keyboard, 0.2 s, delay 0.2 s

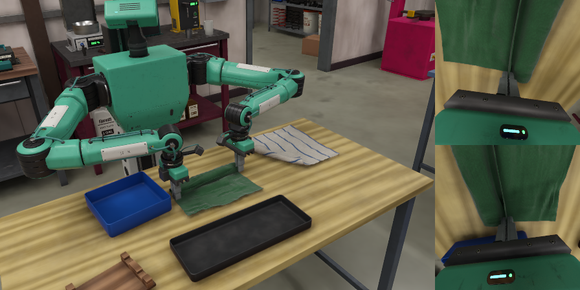R -164 717 987, 0 100 0, 57 0 -82, 2. L 50 716 1141, 1 100 -1, -59 1 81, 2. Base. Camera 736, -2 48 88, 100 4 0

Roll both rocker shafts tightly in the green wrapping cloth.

R> a4 f2 w3 x1 L> a2 f2 w3 x2
